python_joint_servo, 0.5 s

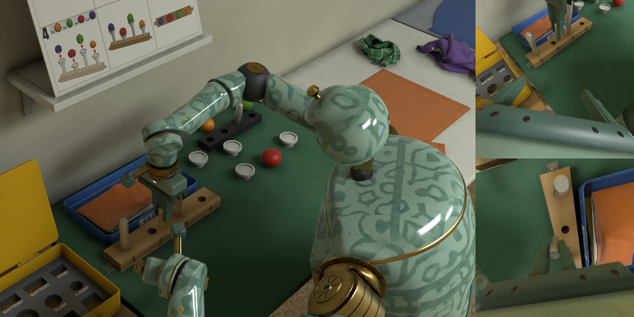R joints 116 22 -99 91 -112 103 -26, 547 -79 101, -1 -1 -100, 88 -47 -1, 19. L joints 60 55 -39 136 98 -80 7, 469 122 132, 34 -65 -68, -94 -22 -26, 110. Torso joints 187. Base. Camera 172 1055 1172, 15 -78 -60, -97 -24 7
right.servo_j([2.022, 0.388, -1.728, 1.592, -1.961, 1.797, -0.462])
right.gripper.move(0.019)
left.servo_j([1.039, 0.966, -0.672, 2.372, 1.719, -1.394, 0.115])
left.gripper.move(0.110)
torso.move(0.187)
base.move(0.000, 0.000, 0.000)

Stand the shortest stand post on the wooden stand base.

right.servo_j([1.992, 0.370, -1.750, 1.478, -1.966, 1.763, -0.542])
right.gripper.move(0.000)
left.servo_j([1.038, 0.966, -0.671, 2.372, 1.720, -1.392, 0.113])
base.move(0.000, 0.000, 0.001)
